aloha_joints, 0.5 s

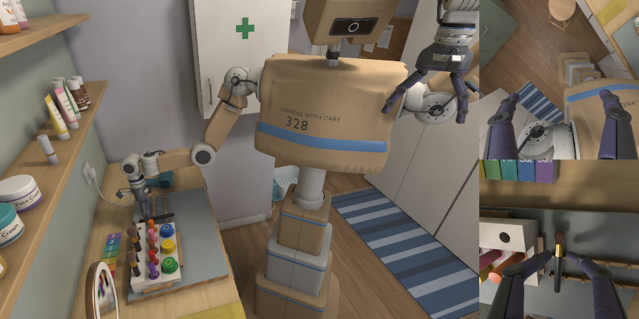R joints 19 18 60 64 5 -93 75, 268 -599 847, 8 13 -99, -77 -62 -14, 22, tips 0 -19 146, 0 19 147. L joints -2 147 71 125 -74 77 -90, 169 226 1387, 0 0 -100, 0 -100 0, 126, tips 0 75 146, 0 -74 147. Torso joints 652. Base. Camera 844 52 1620, -78 -32 -54, -38 93 -1
[-0.035, 2.557, 1.240, 2.178, -1.299, 1.347, -1.574, 1.00, 0.000, 0.075, 0.146, 0.000, -0.074, 0.147, 0.328, 0.316, 1.040, 1.121, 0.090, -1.630, 1.308, 0.17, 0.000, -0.019, 0.146, 0.000, 0.019, 0.147, 0.652, 0.000, 0.000, 0.000]

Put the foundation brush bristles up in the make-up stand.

[-0.035, 2.557, 1.240, 2.178, -1.299, 1.348, -1.574, 1.00, 0.000, 0.075, 0.146, 0.000, -0.074, 0.147, 0.332, 0.315, 1.043, 1.064, 0.091, -1.571, 1.306, 0.12, 0.000, -0.014, 0.146, 0.000, 0.014, 0.147, 0.652, 0.000, 0.000, 0.000]
